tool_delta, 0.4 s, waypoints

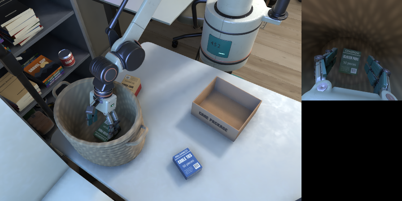R -242 787 445, -21 93 -31, -83 0 56, 94. Camera 1616, -5 81 58, 100 7 0

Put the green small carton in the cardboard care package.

R485499541500500501500
